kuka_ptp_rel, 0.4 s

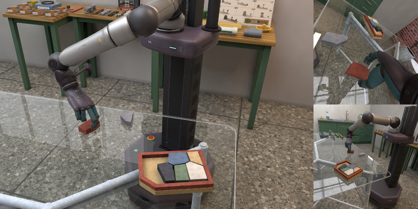R joints -19 87 -61 83 -77 -93 31, 540 -42 39, 0 0 -100, 13 99 0, 60, tips 15 9 124, 24 84 125, 7 85 125, -10 40 66, -22 39 60. Torso joints 718. Base. Camera 1150 682 659, -71 -48 -51, -57 82 2

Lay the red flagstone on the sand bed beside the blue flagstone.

PTP_REL {A1 0.33, A2 0.98, A3 0.72, A4 -0.71, A5 0.58, A6 0.75, A7 -0.24}
GRIP(48.5)
SET_thumb({thumb_x 0.0, thumb_y 5.9, thumb_z 0.0})
SET_index({index_x 0.0, index_y -6.3, index_z 0.0})
SET_middle({middle_x 0.1, middle_y -6.8, middle_z 0.4})
